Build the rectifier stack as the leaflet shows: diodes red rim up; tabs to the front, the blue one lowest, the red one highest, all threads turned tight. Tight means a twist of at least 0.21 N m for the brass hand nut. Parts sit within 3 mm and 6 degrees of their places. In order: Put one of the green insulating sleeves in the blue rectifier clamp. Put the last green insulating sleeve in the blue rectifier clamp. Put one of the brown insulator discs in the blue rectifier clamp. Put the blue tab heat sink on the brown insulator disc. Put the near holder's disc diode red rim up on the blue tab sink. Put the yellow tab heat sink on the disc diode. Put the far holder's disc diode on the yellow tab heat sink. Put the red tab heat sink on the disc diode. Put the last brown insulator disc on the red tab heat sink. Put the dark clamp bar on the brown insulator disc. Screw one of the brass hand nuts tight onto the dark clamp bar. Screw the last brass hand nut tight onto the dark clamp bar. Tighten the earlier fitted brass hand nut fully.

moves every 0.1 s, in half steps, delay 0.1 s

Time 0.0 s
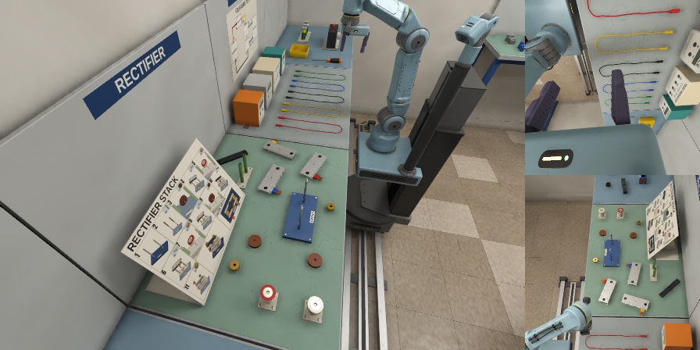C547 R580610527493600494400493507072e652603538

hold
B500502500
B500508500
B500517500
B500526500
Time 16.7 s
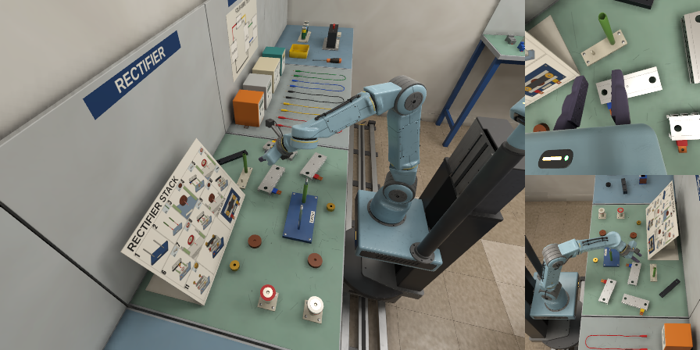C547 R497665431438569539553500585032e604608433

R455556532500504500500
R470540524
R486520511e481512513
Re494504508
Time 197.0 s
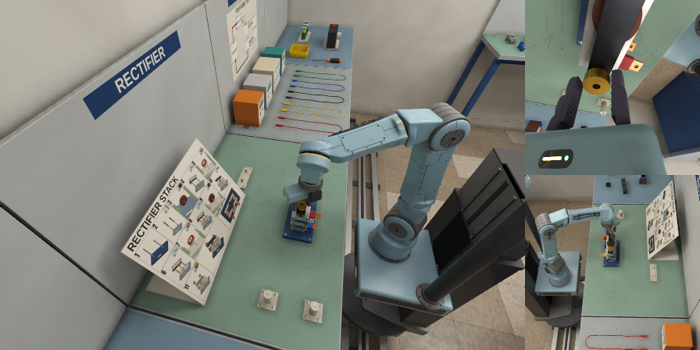C547 R531666372500600500590500543039e611603385

R491500511498412499500e489502519
R492500503500446500500
R495500498500484500461
R498500495500498500500
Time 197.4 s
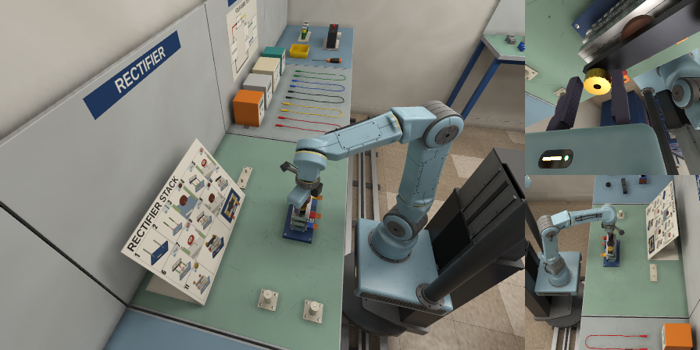C547 R530666373500600500558500582039e609603388

hold
hold
R500500500
hold
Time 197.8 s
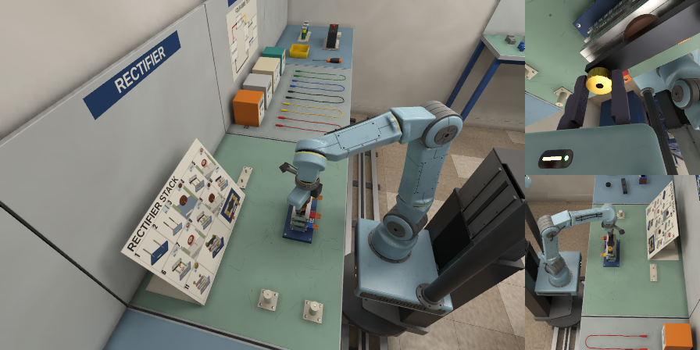C547 R529666373500600500557500582029e609603389

R501500498500510500500
R504500495500546500500
R506500492500580500500
R505500489500594500500
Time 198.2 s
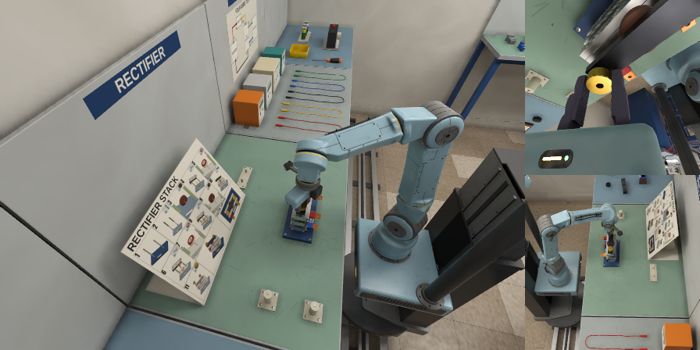C547 R530666372500600500575500566028e609603388

R503500488500598500500
R501500487500598500500
R499500488500596500500
R497500488500594500500
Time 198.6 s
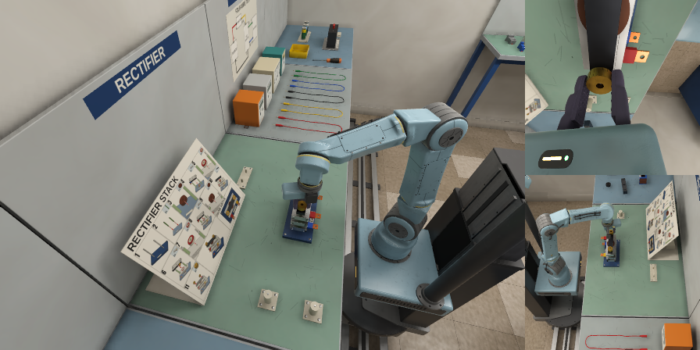C547 R531666370500600500600500500028e610603386

R494500489500594500500
R493500490500594500500
R491500491500594500500
R490500493500592500500
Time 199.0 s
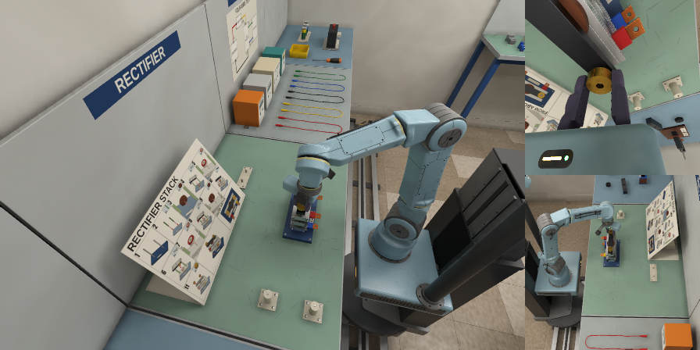C547 R530666367500600499576500434028e609603385

R487500494500594500500
R486500496500594500500
R487500499501596498500
R487500501501598498500
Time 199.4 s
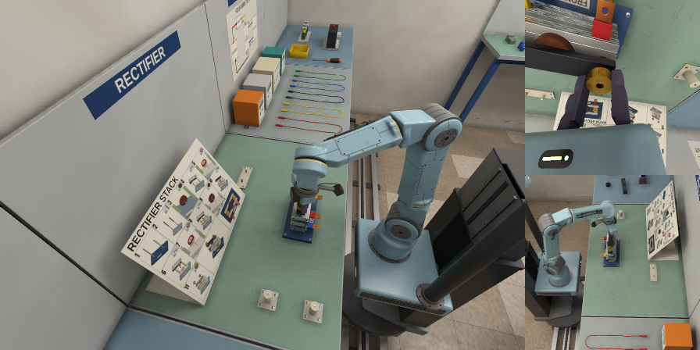C547 R528666366500600500514500401028e607603386

R486500502500598500500
R487500505502598501500e487504509
R488500508502600501500
R490500508500600500500
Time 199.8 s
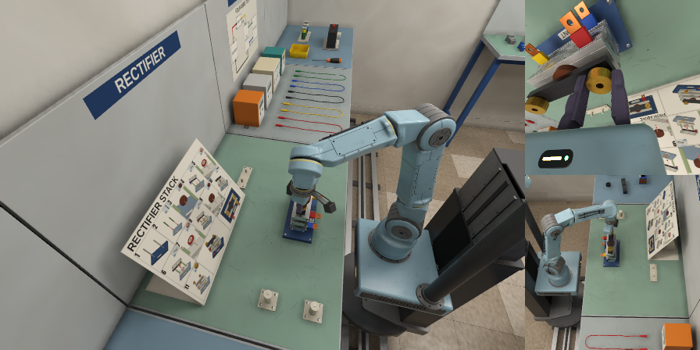C547 R525666367500600500443500418028e604604387

R491500511500600500500
R494500513500602500500
R496500514500602500500
R499500513500602500500
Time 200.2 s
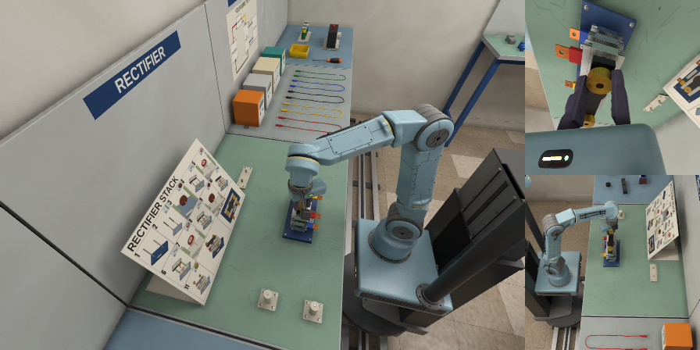C547 R524666369500600500402500480028e603604387

R501500513500602500500
R503500512500602500500
R506500511500602500500
R508500510500602500500
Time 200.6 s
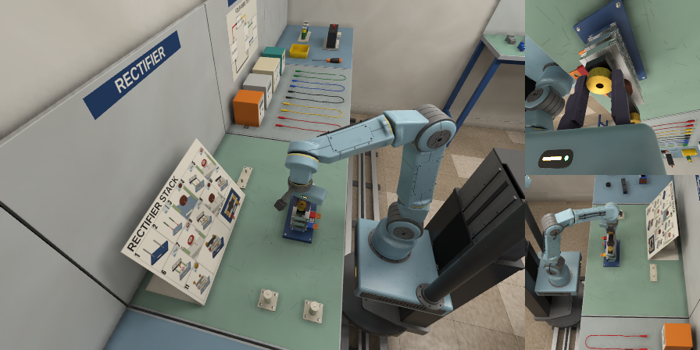C547 R524666372500600500416500554028e604604386

R509500509500602500500
R511500505500600500500
R512500503500602500500
R511500500500590500500
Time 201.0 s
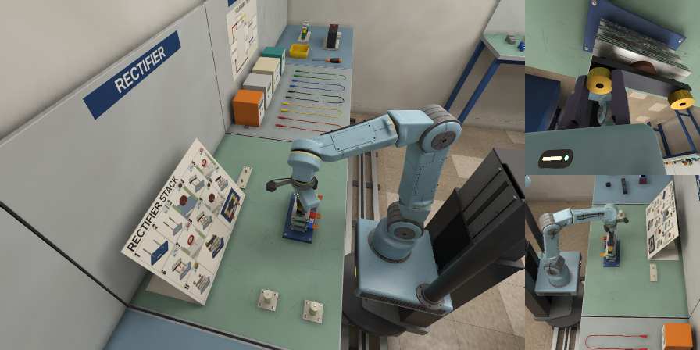C547 R526666373500600500477500597028e606604385

R506500501500550500500
hold
hold
R500500504500500500510
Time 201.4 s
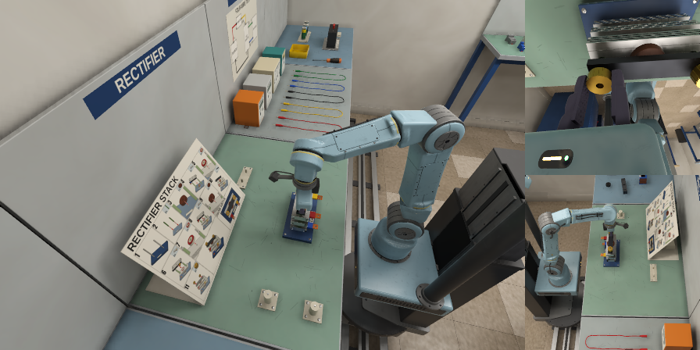C547 R528666373500600500509500600028e608603384

R499500506500494500500
R493500506500458500500
R487500501500418500500
R484500497500402500500
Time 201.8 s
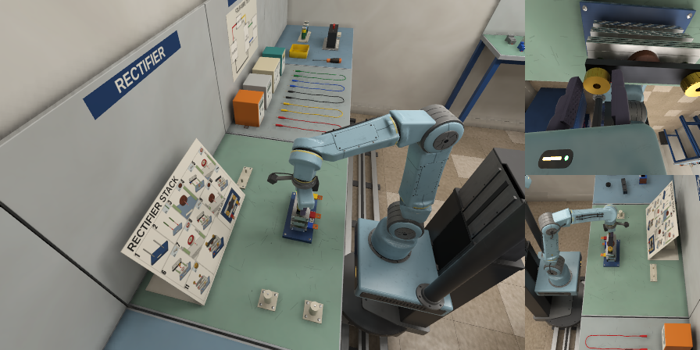C547 R527666374500600500487500599038e607603384

R485500493500400500500
R487500490500398500500e483504512
R491502487501394498500
R492500488500394500500
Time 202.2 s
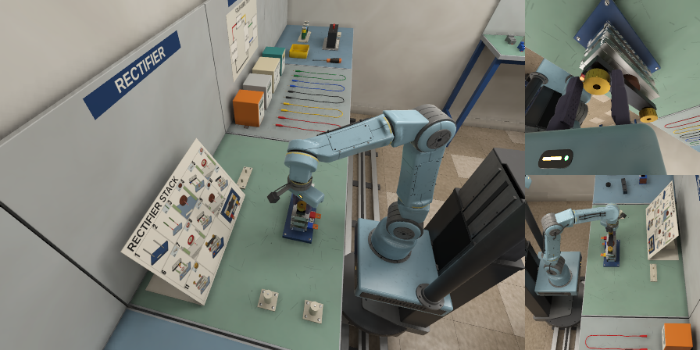C547 R524666373500600500421500562038e604604386

R494500484500394500500
R497500483500394500500
R501500483500394500500
R506500483500394500500
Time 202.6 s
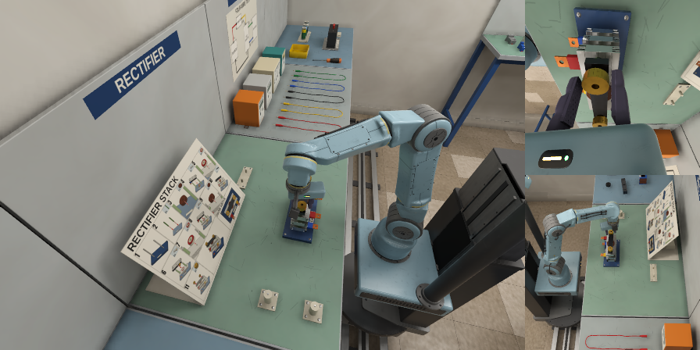C547 R523666369500600500401500486038e602605387

R509500484500394500500
R510500487501398498500
R511500490500400500500
R512500492500400500500e509498504
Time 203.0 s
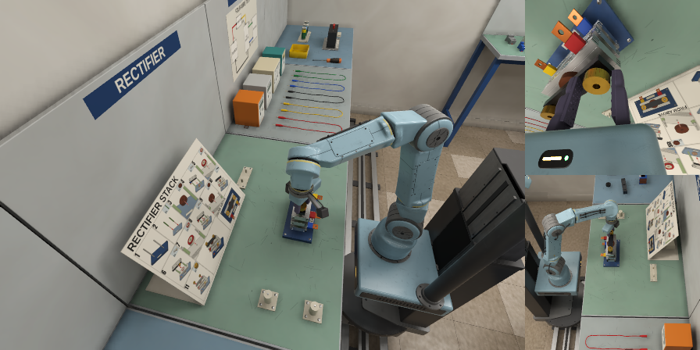C547 R525666366500600500440500420038e602605387

R515498496500402500500e511496505
R516500499500404500500
R516500499500406500500
R514500502500408500500
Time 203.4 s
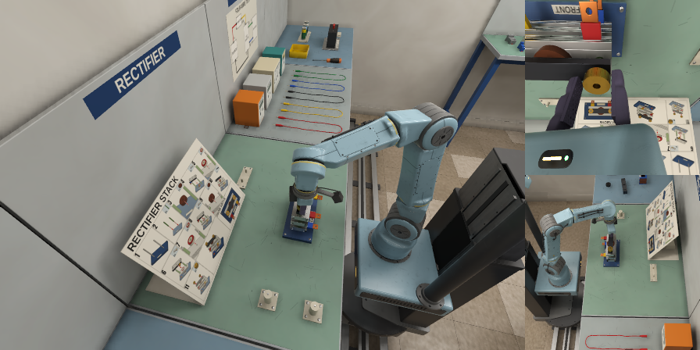C547 R528666365500600500509500400038e605604387

R512500508500406500500
R512500508500406500500
R511500509500408500500
R510500511500410500500
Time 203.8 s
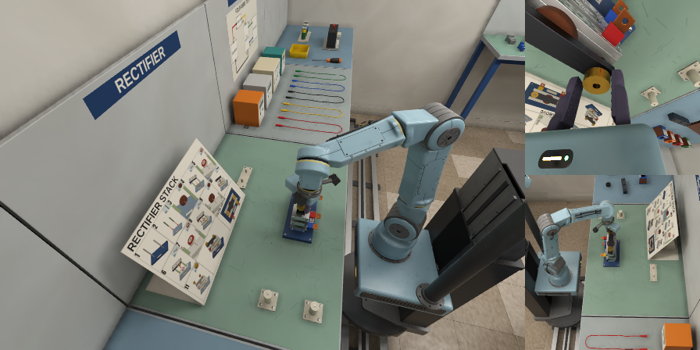C547 R530666366500600500571500430038e608603386

R507500514500410500500
R504500515500406500500
R502500514500406500500
R501500513500408500500
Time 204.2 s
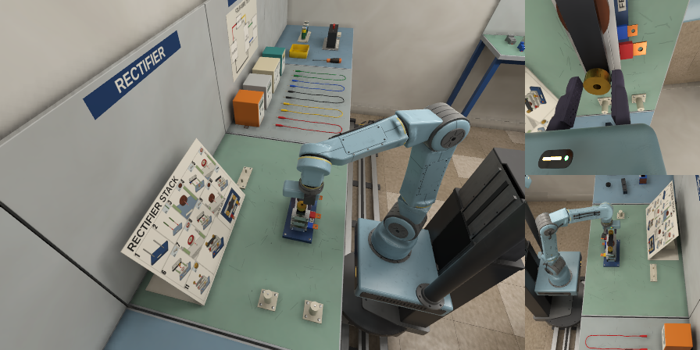C547 R532666370500600500600500492038e611603385

R496500514500408500500
R493500515500406500500
R492500514498404499500
R491498511498412499500e489504519
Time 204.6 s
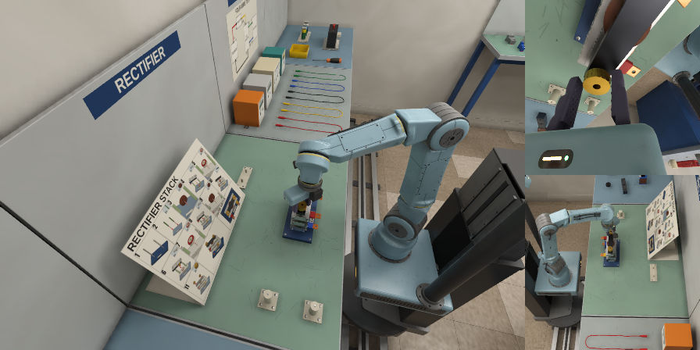C547 R531666372500600500581500559038e611603386

R492500503500446500500
R495500498500482500461
R496500494
hold
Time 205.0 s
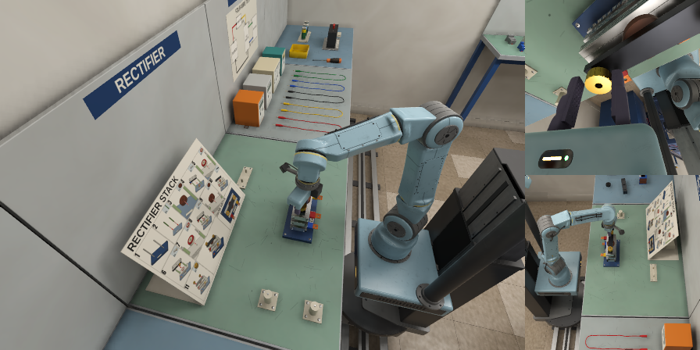C547 R529666373500600500557500582033e609603388

hold
hold
hold
R500500500500510500500
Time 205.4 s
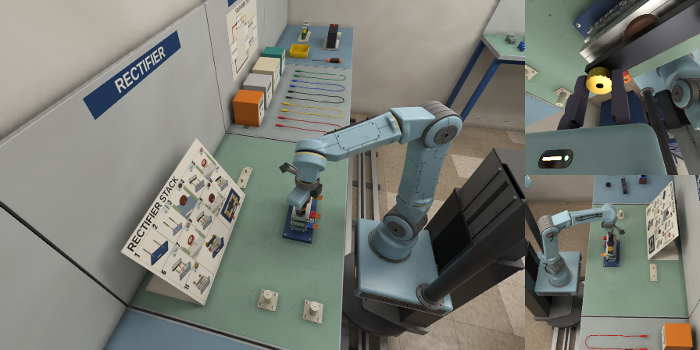C547 R529666373500600500557500582028e608603389

R504500495500546500500
R506500492500580500500
R505500489500594500500
R503500488502596501500
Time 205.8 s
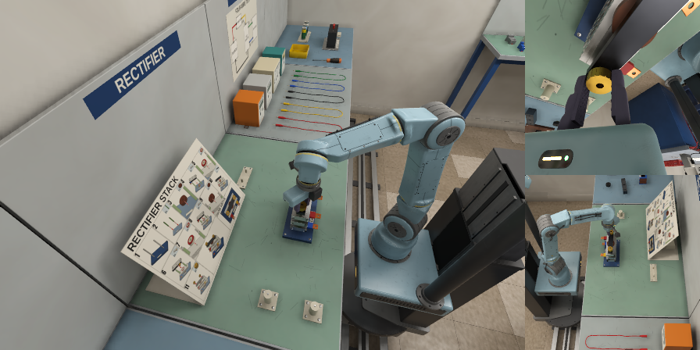C547 R530666372500600500585500552028e609603387

R501500487502596501500
R499500488500596500500
R497500488500594500500
R494500489500594500500
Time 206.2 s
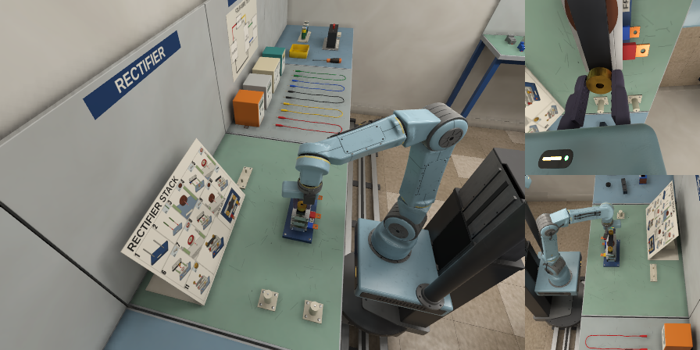C547 R531666369500600500598500482028e610603386

R493500490500594500500
R491500491500592500500
R490500493500592500500
R487500494500594500500
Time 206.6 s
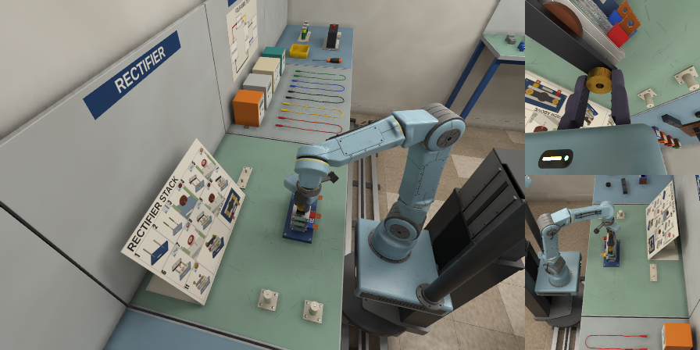C547 R530666367500600500563500422028e608603386

R486500496500596500500
R487500499500596500500
R487500501500598500500
R488500503500598500500
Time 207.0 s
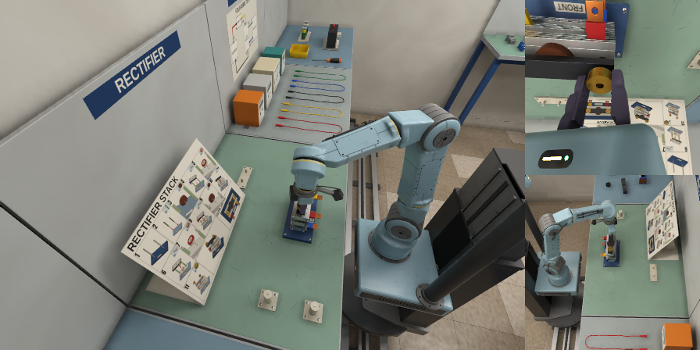C547 R527666366500600499496499400028e606604386

R487500505500596500500e485502509
R488500508500598500500
R490500508500602500500
R492502512501602498500
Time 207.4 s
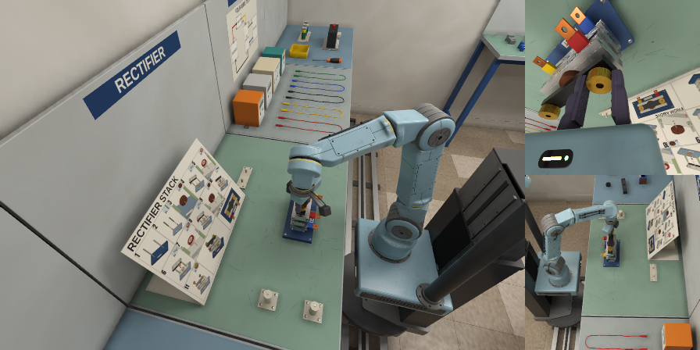C547 R525666367500600499429499429028e604604387

R494502513501602498500
R496502514501600498500
R499502513500602500500
R501502513500602500500
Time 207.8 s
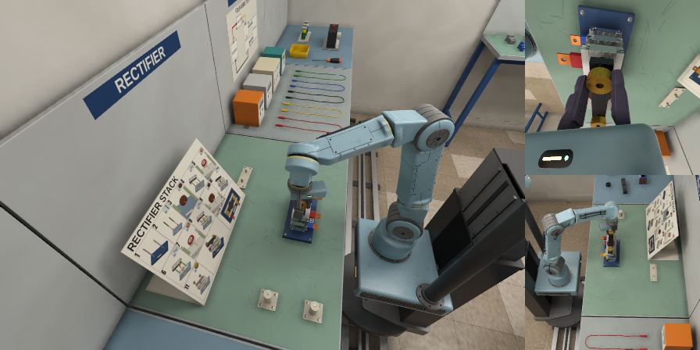C547 R524666370500600500400500499028e603604386

R503502512501602498500
R506502511500602500500
R508502510500602500500
R509502509500602500500
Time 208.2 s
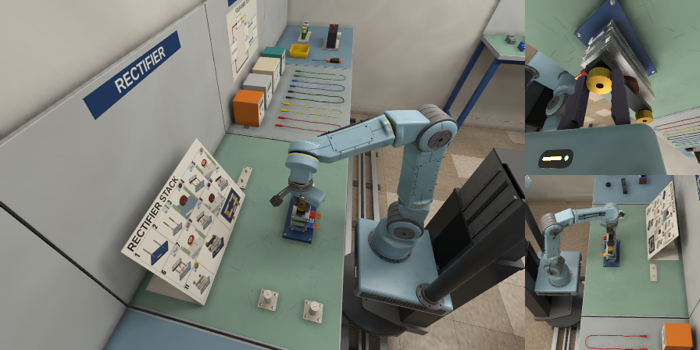C547 R525667372500600500428500569028e604604385

R511502505500600500500
R512502503500602500500
R511502500500588500500
R506500501500552500500
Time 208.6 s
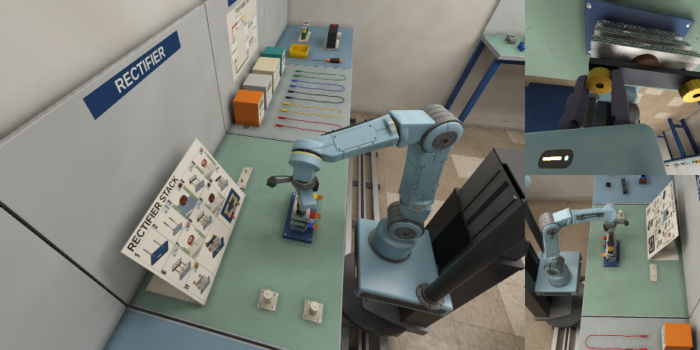C547 R527667373500600500494500600028e607603384

hold
R500500500500502500500
hold
R499500502500500500510
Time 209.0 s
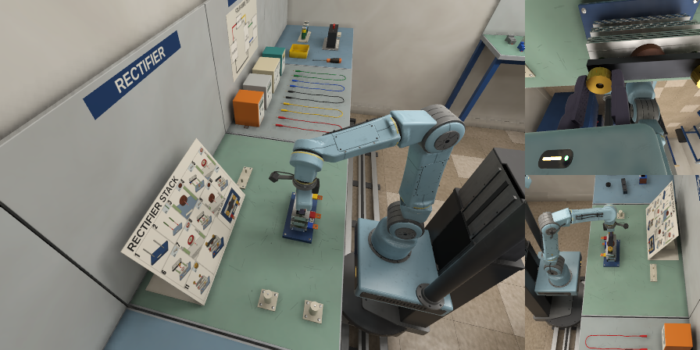C547 R528667373500600500509500600028e608603384

R500500504
R499500506500488500500
R492500503500448500500
R485500500500412500500
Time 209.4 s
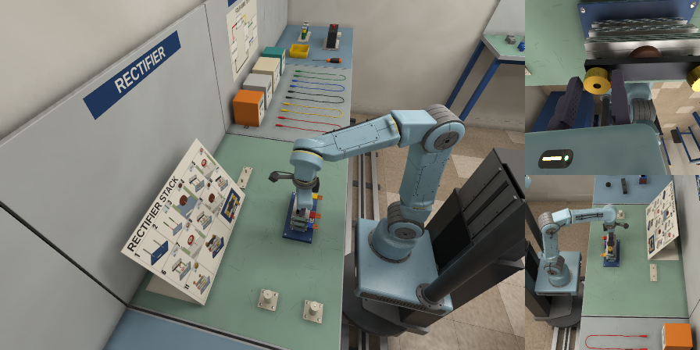C547 R527667374500600500500500600038e608603384

R485502495500400500500
R486500492500398500500e483504512
R487500490500396500500
R489500491500398500500
